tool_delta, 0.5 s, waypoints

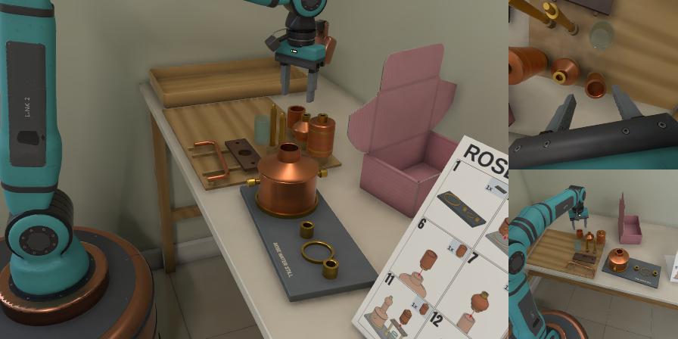R 111 412 1100, 0 100 0, -77 0 64, 63. Camera 531, 1 49 87, 100 -2 0

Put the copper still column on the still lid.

R494503555500500498500
